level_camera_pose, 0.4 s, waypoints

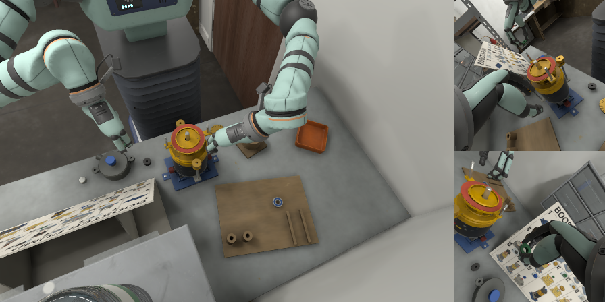R -200 536 289, 0 100 0, 54 0 -84, 17, tips 12 24 104, 21 53 105, 5 55 105. L 36 554 297, -7 98 18, 94 0 35, 31, tips 13 -17 105, 20 -60 105, 5 -60 105. Base. Camera 760, 7 89 45, 100 -8 0
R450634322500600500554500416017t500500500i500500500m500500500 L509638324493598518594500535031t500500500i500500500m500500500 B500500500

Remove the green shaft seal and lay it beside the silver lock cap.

R427646317500600500553500415002t502514496i498493498m500493497 L496635317494598518595500533030t500499500
